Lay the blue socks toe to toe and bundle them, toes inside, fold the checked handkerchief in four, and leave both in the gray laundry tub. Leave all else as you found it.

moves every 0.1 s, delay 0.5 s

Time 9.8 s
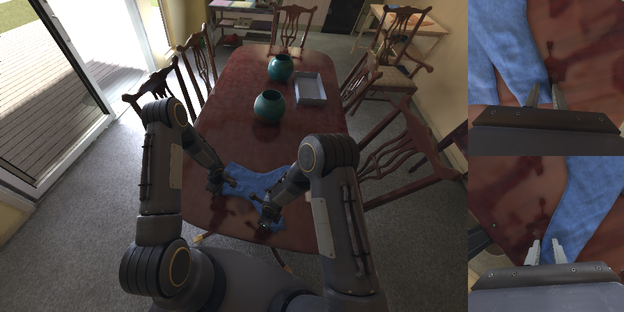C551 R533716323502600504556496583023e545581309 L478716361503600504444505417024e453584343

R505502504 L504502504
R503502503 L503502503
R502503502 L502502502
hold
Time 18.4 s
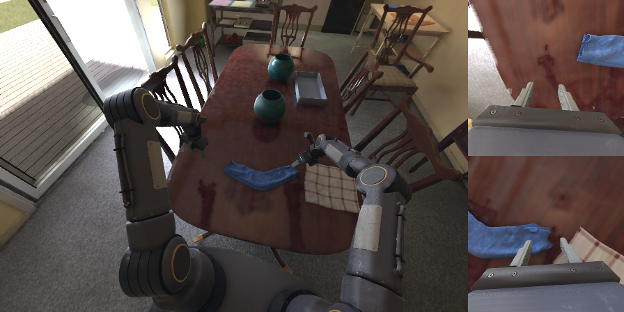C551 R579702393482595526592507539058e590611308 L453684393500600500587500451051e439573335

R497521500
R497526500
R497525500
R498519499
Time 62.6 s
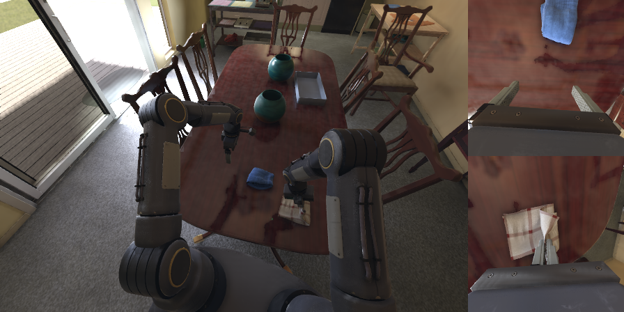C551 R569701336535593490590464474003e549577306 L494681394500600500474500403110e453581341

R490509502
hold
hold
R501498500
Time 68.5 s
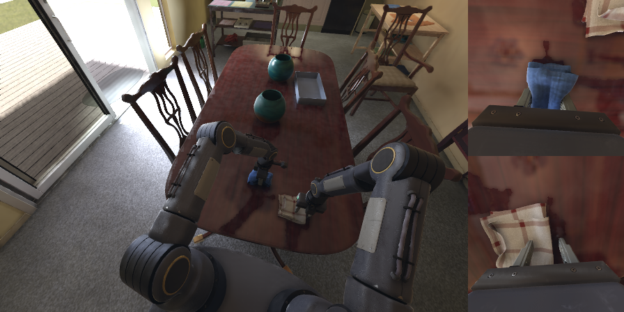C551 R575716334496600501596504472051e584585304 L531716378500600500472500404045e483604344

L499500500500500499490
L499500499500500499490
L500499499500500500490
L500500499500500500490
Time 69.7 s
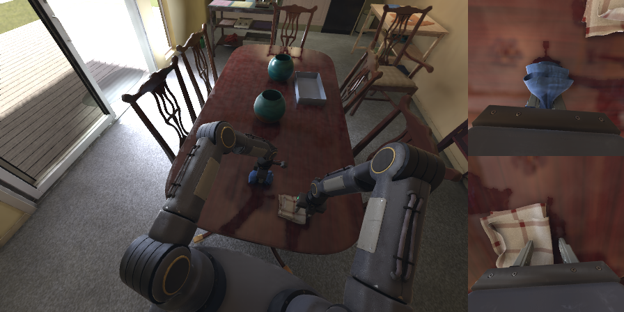C551 R575716334496600501596504472051e584585304 L531716378500600500471500404019e483605344

R495503500501499502486 L500500499500500500492
R493503501
R490503502501499502473
R485503503501500503500 L499500500
R481503504501500504460
R482503503501500504500
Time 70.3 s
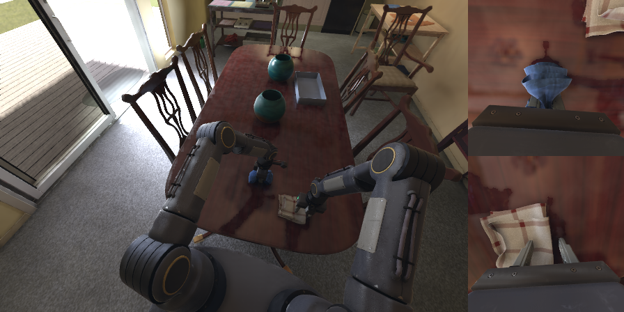C551 R575716334496600501596504472051e584585304 L531716378500600500471500404016e483605345

R485503503501500503490
R489503501501500502493
R492503501500500502493
R495503499500500501493
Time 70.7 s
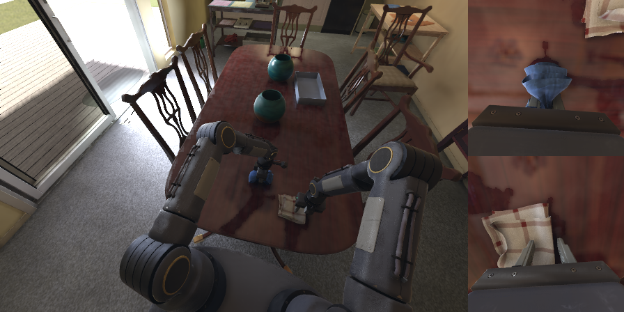C551 R573716335496600501596504472039e582585305 L531716378500600500471500404015e483605345

hold
R497503499500499500494
R499503499500500500495
R498502499500500500495
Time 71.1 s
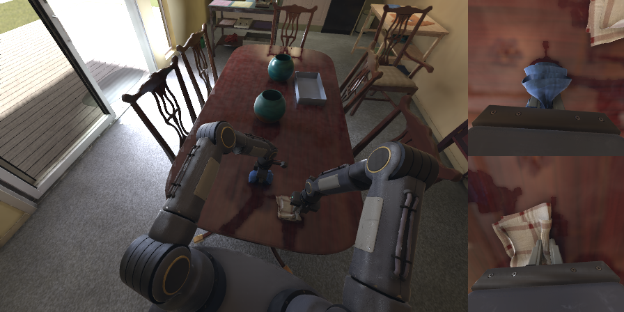C551 R568716336492600503596508472013e582586305 L531716378500600500471500404015e483605344

R499502499
R499499499501499501500e508503497 L499499499
R498496499501500503500e516502493 L499496499
R497490499502500508500e528500486 L500488499
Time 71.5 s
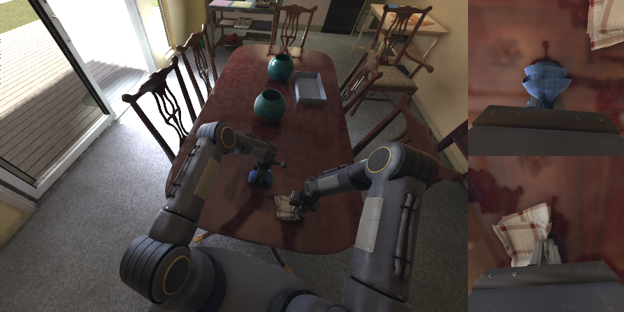C551 R567716336491600503596509472010e582586305 L531716378500600500471500404015e483605344

R496482499504500513500 L500480499
R496475500505500516500 L500474499
R496472500505500517500 L500469499
R495469501505500518500 L500460499
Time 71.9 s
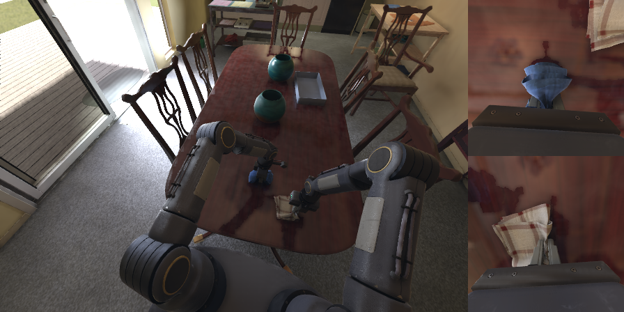C551 R567715336491600503596510473008e583585304 L531715378500600500471500404015e483604344

R494465501505500518500 L499452499e488472494
R493461502505500518500 L499448499
R493455502506500517500 L499449500
R495452500504500513500 L500464499500499500500
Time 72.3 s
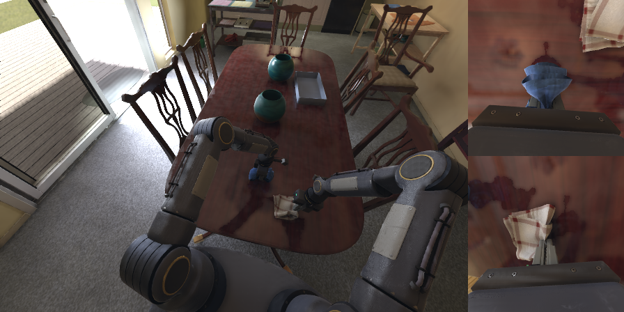C551 R566709336475597507593526473003e597585296 L531709378500600500471500404015e482599343

R496450497502500509500 L498479500500497500500
R497443491501500505500 L492481502501490499500
R498437483 L485473505502482499500
R499427472501501500500 L477460507503471498500
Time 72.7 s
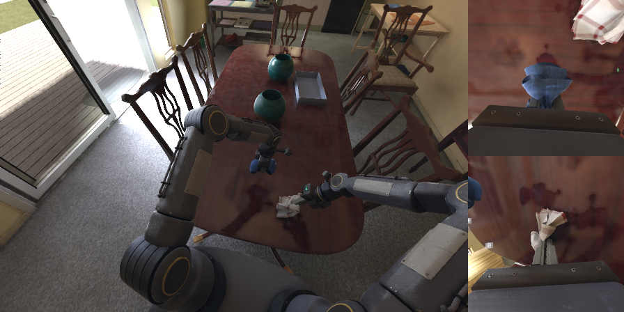C551 R563695337452587513583550476003e614587280 L531690378500600500471500404015e477587341

R501426465500501500500e480451445 L471450509503463498500
R503421459500501500500e470449437 L465440511504455496500
R503420456499501500500e457449436 L463435512504451495500
R503425456499502501500 L463435512504450494500
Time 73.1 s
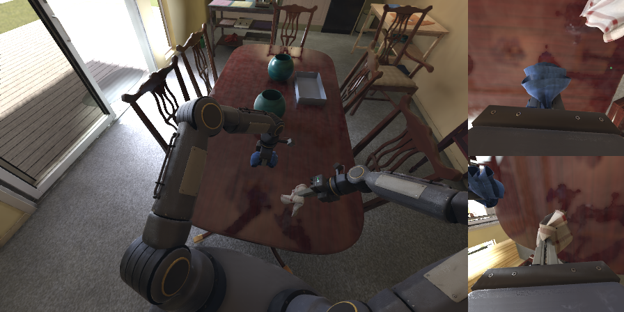C551 R562675336441579517576562478003e617580268 L530679378500600501477501403015e475580338

R503429458 L464436513503451494500
R503436461500501501500 L466440512502454493500
R502447467 L471449510502461493500
R502461475 L479463508502471495500
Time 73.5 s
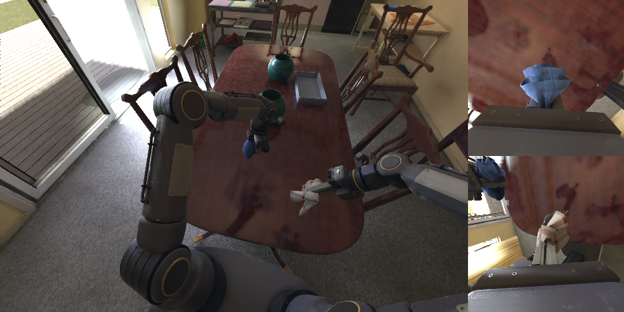C551 R563644323441579519576561478003e608558245 L519659382502600506526505403014e466566331

R502474483 L487476505501481497500
R502487491499501500500 L494488501500490498500
L497495500
R500499499500500500500 L499499499500499500500
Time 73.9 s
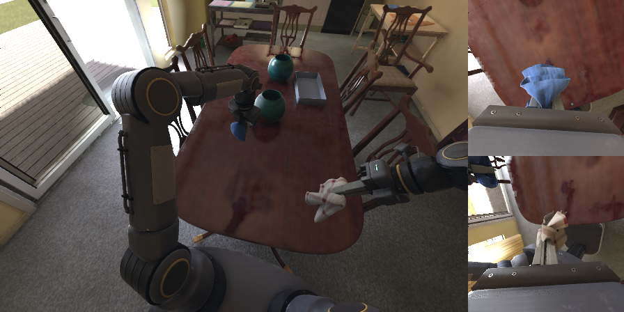C551 R565615307442579520575561476003e580540225 L505634388505599513580504441014e458553320

hold
hold
R499499498
hold
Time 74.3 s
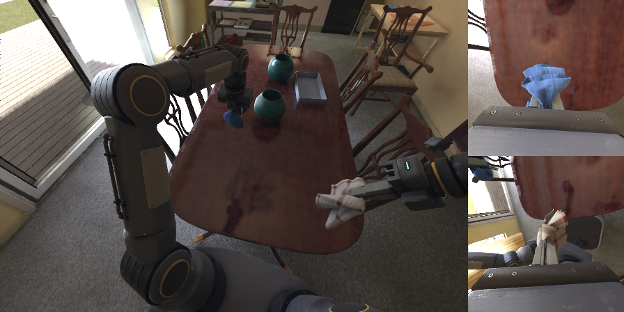C551 R566604299442579520575561475003e563536221 L499622390506598516595500467014e455550315

hold
hold
hold
hold
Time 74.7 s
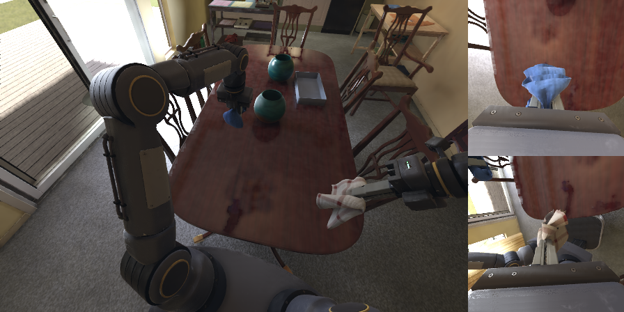C551 R566604299442579520575561475003e563536221 L499622390506598516595500468014e455550315

hold
hold
hold
hold
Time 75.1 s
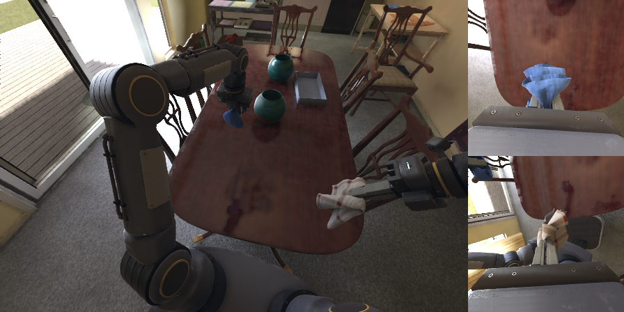C551 R565603299442579520575561475003e563536221 L499622390506598516595500468014e455550315

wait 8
B500499501
B499498502
B499496503
B498495504
B498493505
B498492506
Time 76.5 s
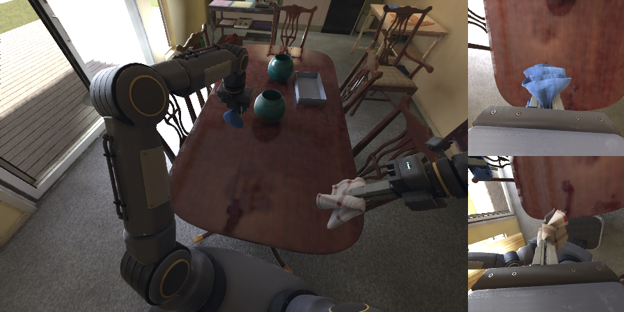C551 R566603299442579520575561475003e563536221 L499622390506598516595500468014e455550315

B498491506
B497491507
B497490507
B497489508
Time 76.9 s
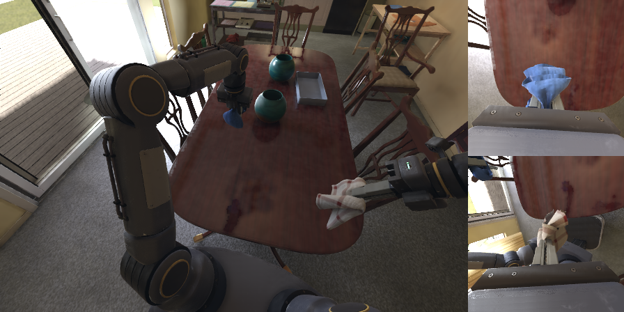C551 R566603299442579520575561475003e563536221 L499622390506598516595500468014e455550315

B497489508
B497490508
B497490507
B497490507
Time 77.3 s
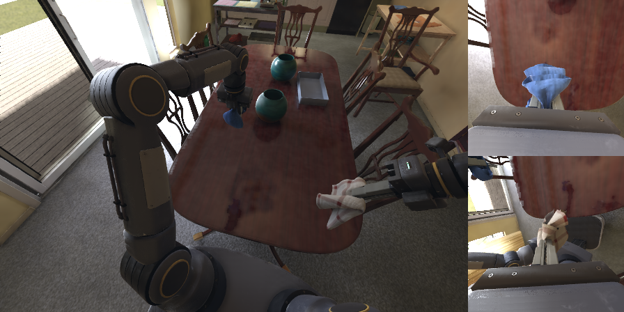C551 R566604299442579520575561475003e563536221 L499622390506599516595500468014e455550315

B497491507
B498492507
B498493505
B498494504
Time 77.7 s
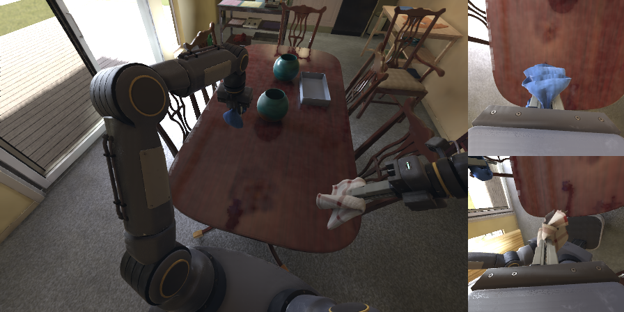C551 R566603299442579520575561475003e563536221 L499622390506598516595500468014e455550315

B498495503
B499497503
B500498502
hold
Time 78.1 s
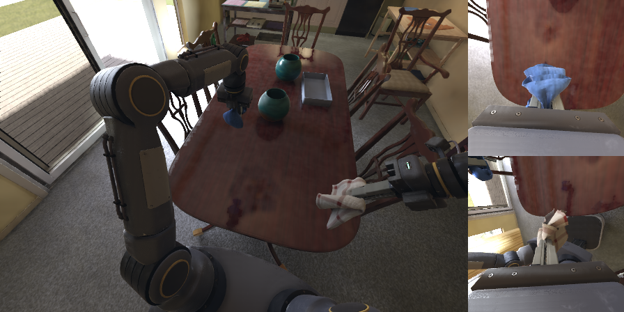C551 R566603299442579520575561475003e563536221 L499622390506598516595500468014e455550315

B500499501
B499497502
B498496503
L500499498 B498494503
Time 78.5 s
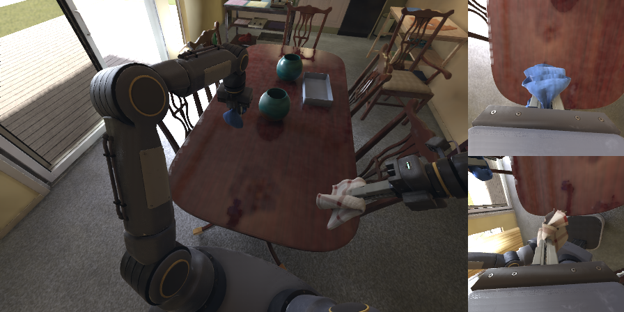C551 R565603299442579520575561475003e563536221 L499622390505598516595500468014e455550315

B498493504
B498492506
B498492507
B497491507
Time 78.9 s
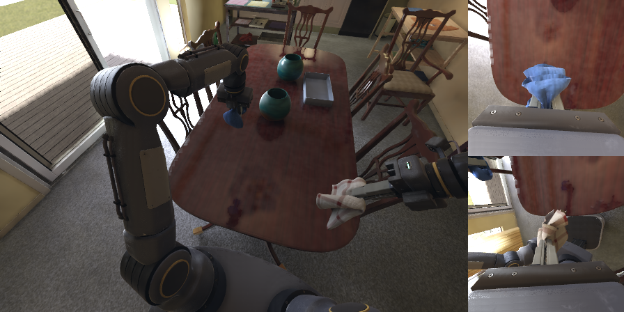C551 R566603299442579520575561475003e563536221 L499622390506599516595500468014e455550315

B497490507
B497489508
B497489508
B497489508
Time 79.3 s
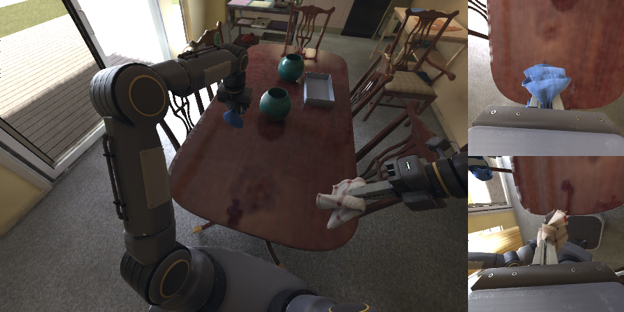C551 R566604299442579520575561475003e563536221 L499622390506598516595500468014e455550315

B497490508
B497490508
B497491507
B498492506
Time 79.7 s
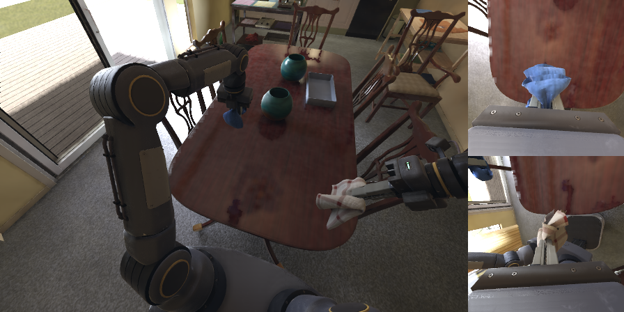C551 R566603299442579520575561475003e563536221 L499622390506598516595500468014e455550315

B498493505
B498494504
B498495503
B499497502
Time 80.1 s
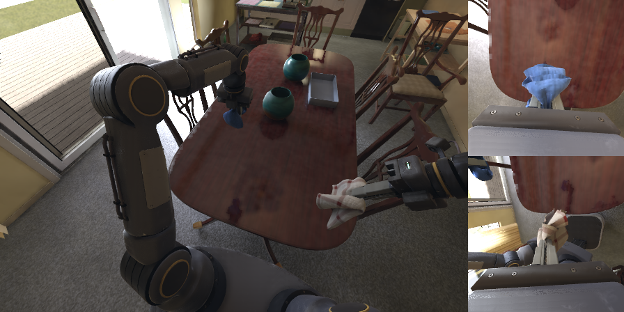C551 R566603299442579520575561475003e563536221 L499622390506598516595500468013e455550315

hold
B500499501
hold
B499497502
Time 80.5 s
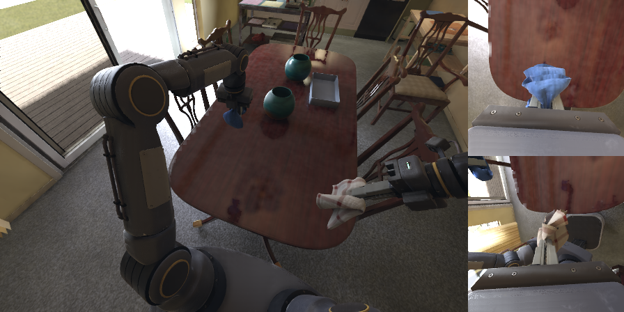C551 R565603299442579520575561475003e563536221 L499622390506598516595500468013e455550315

B499496503
B498494505
B498493505
B498492506
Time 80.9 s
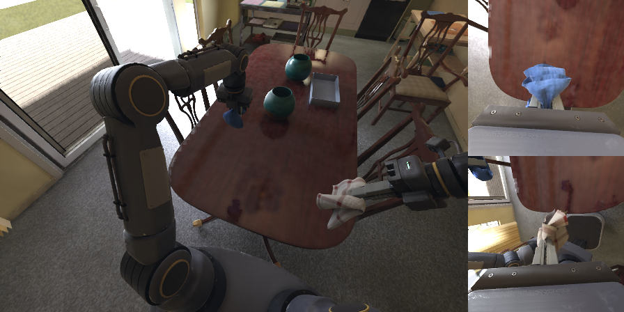C551 R566603299442579520575561475003e563536221 L499622390506598516595500468013e455550315

B498491506
B497491507
B497490507
B497490508
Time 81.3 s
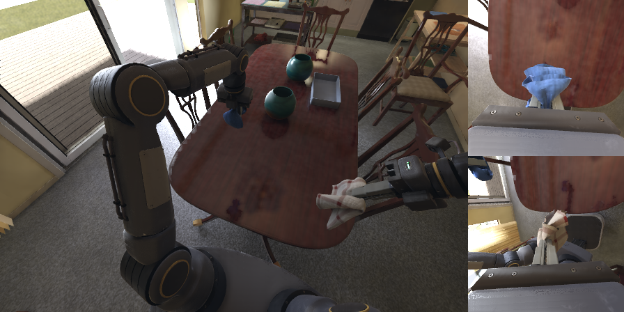C551 R566603299442579520575561475003e563536221 L499622390506598516595500468013e455550315

B497489508
B497489508
B497489508
B497490507
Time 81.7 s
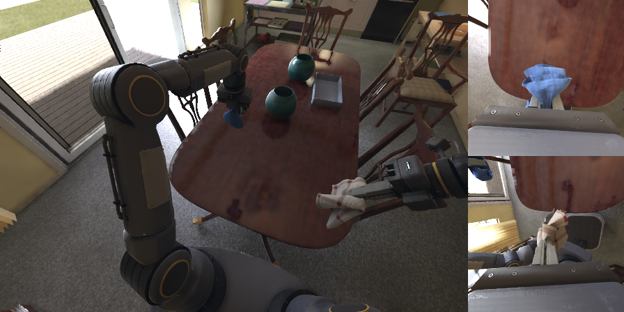C551 R565604299442579520575561475003e563536221 L499622390506599516595500468013e455550315

B497491507
B498492507
B498493506
B498494504
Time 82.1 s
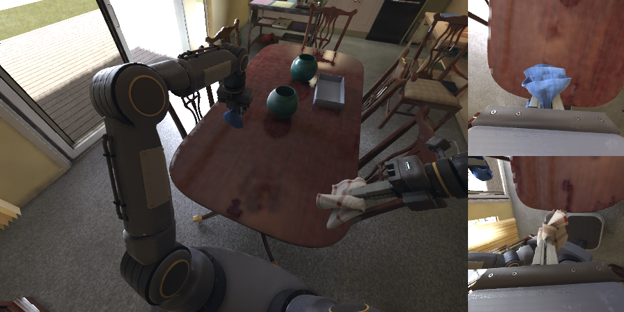C551 R566603299442579520575561475003e563536221 L499622390506598516595500468013e455550315

B498495503
B499496503
hold
hold
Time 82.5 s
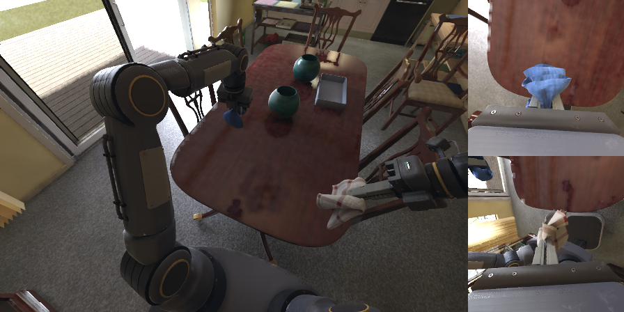C551 R566603299442579520575561475003e563536221 L499622390506598516595500468013e455550315

B500499501
B499498502
B499496503
B498495503
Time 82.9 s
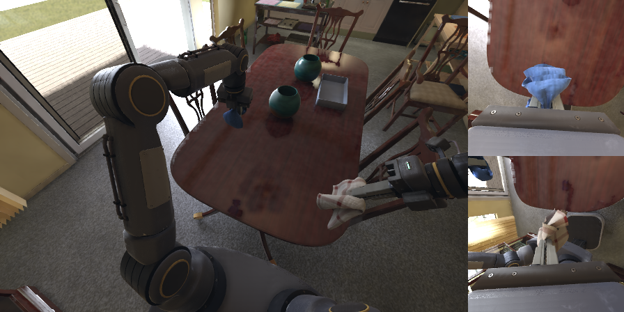C551 R566603299442579520575561475003e563536221 L499622390506598516595500468013e455550315

B498493504
B498492505
B498491507
B497491507
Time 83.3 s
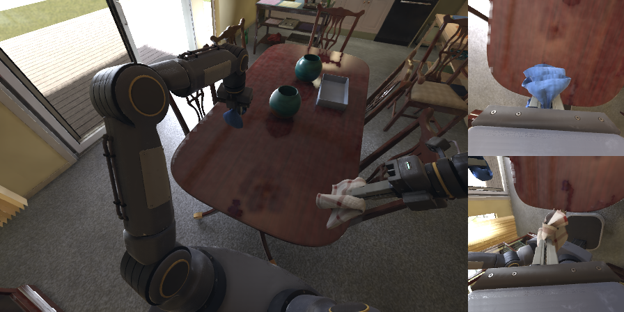C551 R566603299442579520575561475003e563536221 L499622390506599516595500468013e455550315

B497491508
B497490508
B497489508
B497489507
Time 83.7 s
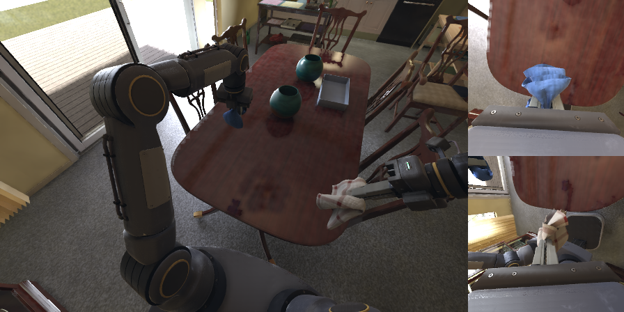C551 R566603299442579520575561475003e563536221 L499622390506598516595500468013e455550315

B497490507
B497490508
B497491507
B498491506
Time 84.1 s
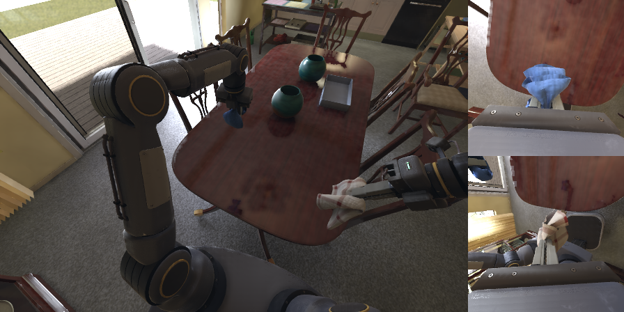C551 R566603299442579520575561475003e563536221 L499622390506598516595500468013e455550315

B498492505
B498493505
B498495504
B499497503
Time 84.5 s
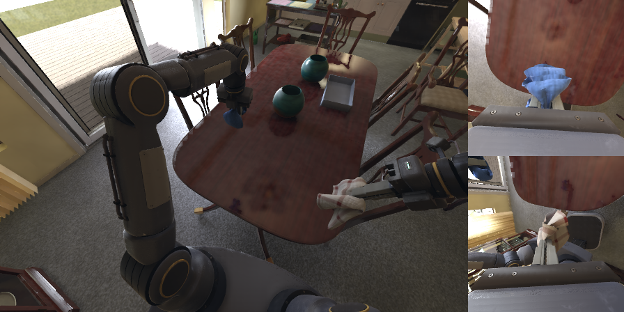C551 R566603299442579520575561475003e563536221 L499622390506598516595500468013e455550315

hold
B500499501
hold
B499498502
